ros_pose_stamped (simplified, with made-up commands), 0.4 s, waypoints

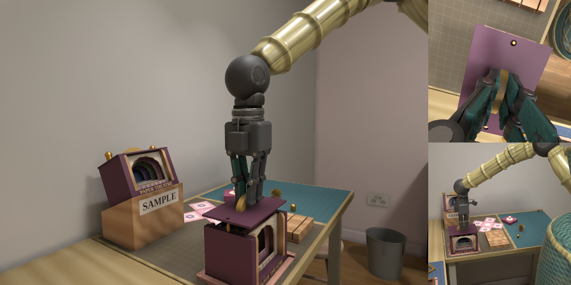R 722 201 153, 0 -1 -100, -97 23 0, 11. Camera 578 709 317, 39 -91 -11, -92 -39 -3
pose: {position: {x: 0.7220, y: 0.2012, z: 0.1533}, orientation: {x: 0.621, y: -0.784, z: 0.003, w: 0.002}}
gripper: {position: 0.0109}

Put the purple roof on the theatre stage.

pose: {position: {x: 0.7219, y: 0.2000, z: 0.1518}, orientation: {x: 0.620, y: -0.784, z: 0.003, w: 0.002}}
gripper: {position: 0.0003}
